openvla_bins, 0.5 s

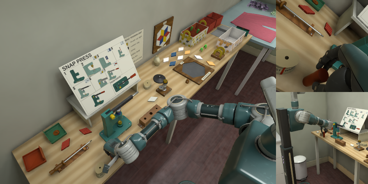R -129 320 893, -1 66 75, -72 -53 45, 26, tips 15 26 124, 24 67 125, 6 67 125, -10 40 66, -21 39 59. Base. Camera 1771, 1 -67 -75

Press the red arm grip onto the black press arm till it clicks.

128 129 130 128 128 128 18 129 140 124 127 123 126 128 123 126 128 128 126 128 128 126 128 128 128
